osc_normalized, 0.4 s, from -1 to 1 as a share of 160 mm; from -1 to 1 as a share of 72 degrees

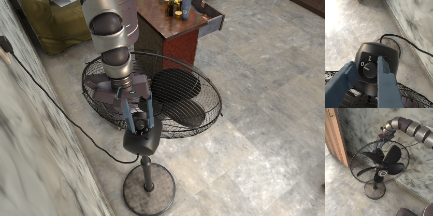R 764 -269 907, 26 -4 -96, -37 -92 -6, 46. Camera 1124 -400 1540, -48 33 -81, 55 84 1

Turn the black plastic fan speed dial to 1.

[0.014, 0.021, -0.041, -0.006, -0.014, 0.040, 0.57]
